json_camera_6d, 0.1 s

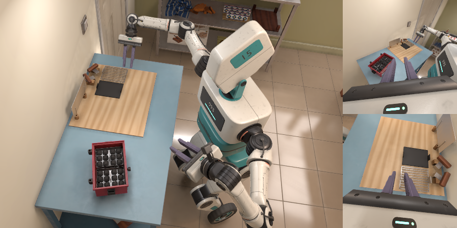R -251 -282 1869, -15 94 31, -99 -16 2, 30. L 22 115 1156, -56 -29 78, 71 -65 27, 30. Base. Camera 1434, 8 -60 -80
{"right": {"position": [-0.251, -0.282, 1.869], "rotation": [-0.066, 0.306, -0.950, -0.986, -0.163, 0.016], "gripper": 0.030}, "left": {"position": [0.022, 0.115, 1.156], "rotation": [-0.426, -0.702, -0.571, 0.711, -0.650, 0.269], "gripper": 0.030}, "base": [0.000, 0.000, 0.000]}

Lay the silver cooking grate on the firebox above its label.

{"right": {"position": [-0.258, -0.270, 1.875], "rotation": [-0.059, 0.306, -0.950, -0.988, -0.156, 0.011], "gripper": 0.030}, "left": {"position": [0.022, 0.115, 1.155], "rotation": [-0.426, -0.702, -0.571, 0.711, -0.650, 0.269], "gripper": 0.030}, "base": [0.000, 0.000, 0.000]}
